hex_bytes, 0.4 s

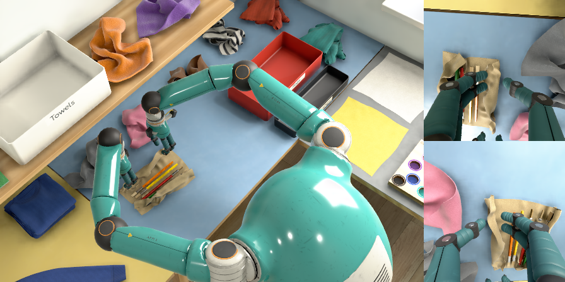R -233 1558 1066, 1 100 -2, 75 -1 -66, 26, tips 0 -24 145, 12 19 146, -12 19 146. L -351 1555 934, 0 100 1, -76 0 65, 26, tips 0 23 145, 12 -19 146, -12 -19 146. Base. Camera 1614, -3 82 57, 100 4 0

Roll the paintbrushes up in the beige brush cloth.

7C67E98287F1803800C8C8007EF81080082B80D80082B80D7E581982181D8117EAC9F80081880E8007D18088007CD80B800800800
